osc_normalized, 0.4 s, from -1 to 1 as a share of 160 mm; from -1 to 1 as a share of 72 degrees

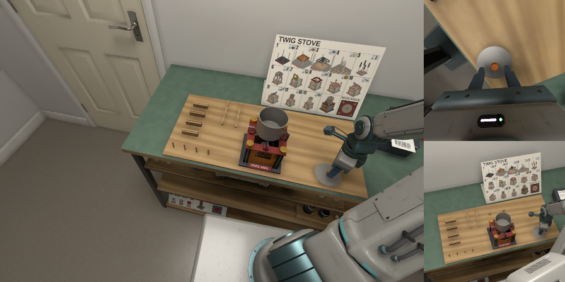R 413 -187 62, 0 0 -100, 89 -46 0, 45. Camera -5 164 710, 57 11 -81, 19 -98 0

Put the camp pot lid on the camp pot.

[0.001, 0.006, -0.018, 0.000, 0.000, 0.000, 0.32]
